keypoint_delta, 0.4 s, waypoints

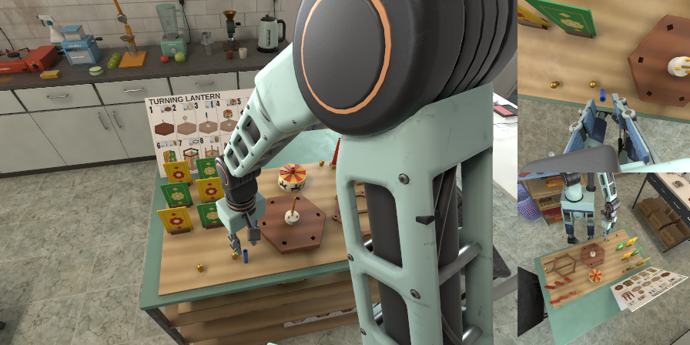R -36 608 342, 1 100 0, 81 -1 59, 36. Base. Camera 721, 0 71 71, 100 0 0

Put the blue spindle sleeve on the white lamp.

R499552498497500500497501500
